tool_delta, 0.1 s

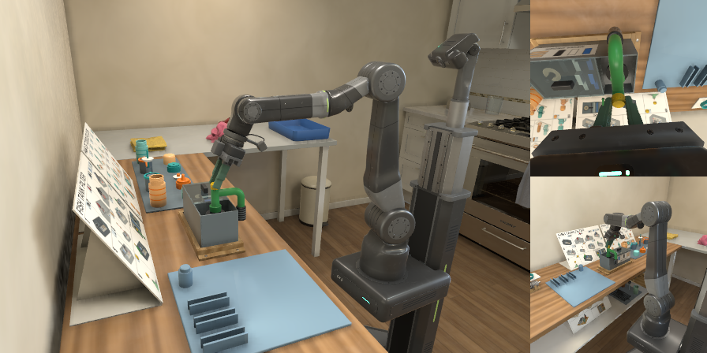R -130 375 986, -38 91 -18, 42 0 -91, 24. Base. Camera 573, 1 34 94, 100 -3 0

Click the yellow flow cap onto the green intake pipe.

R501501502500501500497 B500500500
